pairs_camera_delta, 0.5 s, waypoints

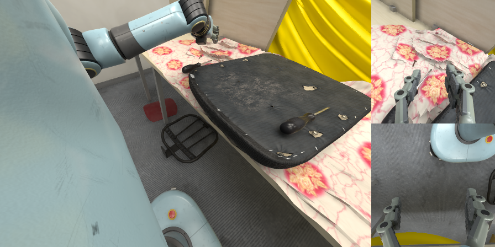R 252 379 158, 0 62 78, -55 -65 52, 104. L 99 -370 534, 35 -33 88, 94 15 -32, 47. Camera 1078, 0 -62 -78

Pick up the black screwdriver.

R: position x=+0 y=+0 z=+0 rotation rx=-0.1 ry=+0.1 rz=-0.1 | L: position x=-112 y=+98 z=+28 rotation rx=+4.6 ry=+20.7 rz=+11.5
